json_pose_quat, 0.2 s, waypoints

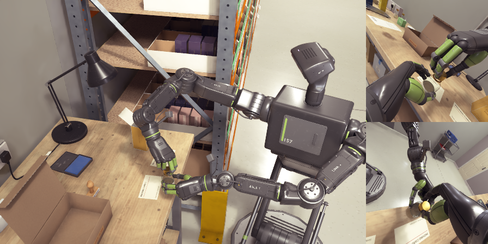R 453 -405 116, -1 1 -100, 34 94 1, 21, tips 15 29 124, 24 65 125, 6 65 125, -10 43 56, -22 42 50. L 457 -392 60, -20 -91 -36, -98 22 -1, 42, tips 17 -18 124, 25 -76 125, 7 -75 125, -10 -42 56, -22 -42 51. Camera 1252 143 1045, -69 -41 -59, -51 86 -1
{"right": {"position": [0.453, -0.405, 0.116], "rotation": [0.005, -0.171, -0.985, -0.005], "gripper": 0.021, "thumb": [0.015, 0.029, 0.124], "index": [0.024, 0.065, 0.125], "middle": [0.006, 0.065, 0.125], "ring": [-0.010, 0.043, 0.056], "little": [-0.022, 0.042, 0.050]}, "left": {"position": [0.457, -0.392, 0.060], "rotation": [0.440, 0.514, -0.644, 0.357], "gripper": 0.042, "thumb": [0.017, -0.018, 0.124], "index": [0.025, -0.076, 0.125], "middle": [0.007, -0.075, 0.125], "ring": [-0.010, -0.042, 0.056], "little": [-0.022, -0.042, 0.051]}}

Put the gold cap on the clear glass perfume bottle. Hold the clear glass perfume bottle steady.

{"right": {"rotation": [0.006, -0.172, -0.985, -0.004], "gripper": 0.006, "thumb": [0.018, 0.055, 0.115], "index": [0.022, 0.051, 0.121], "middle": [0.005, 0.053, 0.120], "little": [-0.021, 0.042, 0.050]}, "left": {"position": [0.457, -0.393, 0.060], "gripper": 0.027, "thumb": [0.016, -0.047, 0.116], "index": [0.022, -0.060, 0.122], "middle": [0.006, -0.062, 0.121], "ring": [-0.011, -0.043, 0.056], "little": [-0.021, -0.041, 0.051]}}
